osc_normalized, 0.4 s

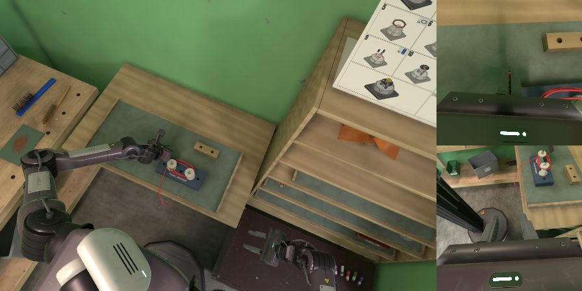R 316 -278 225, -1 77 -64, 100 0 -1, 41. L 568 193 67, 57 -9 -82, -15 -99 0, 2. Base. Camera 136 -138 1282, 41 9 -91, 40 -91 8

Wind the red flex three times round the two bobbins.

[0.000, 0.000, 0.000, 0.000, 0.000, 0.000, 0.26, 0.004, 0.003, 0.002, 0.000, 0.000, 0.000, 0.46, 0.000, 0.000, 0.000]
